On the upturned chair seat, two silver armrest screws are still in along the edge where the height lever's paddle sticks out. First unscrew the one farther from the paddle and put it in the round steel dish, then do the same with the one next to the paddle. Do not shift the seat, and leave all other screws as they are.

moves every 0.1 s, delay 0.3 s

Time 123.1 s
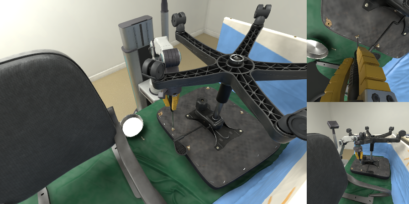C548 R511643366502599487598495480016e499604436

R499499499501505499500
R499495500501513498500
R499494500501530496500
R500497500501545494500
R500500500502552494500
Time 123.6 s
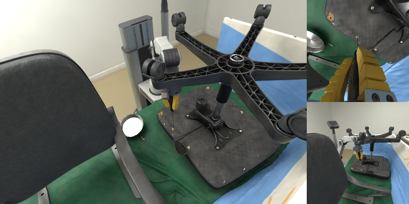C548 R511643366502599487599496487016e499604436

R500500500502553494500
R500499500502554494500
R500499500502554494500
R500500500502554494500
R500500500502554494500
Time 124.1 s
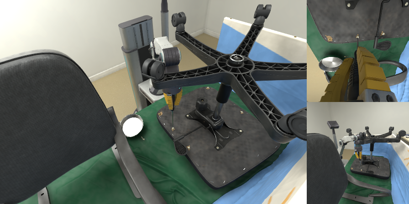C548 R511642366502599488560489421016e499605435

R500500500502554494500
R500500500501554494500
R500500500501554494500
R500500500501554494500
R500500499501554494500
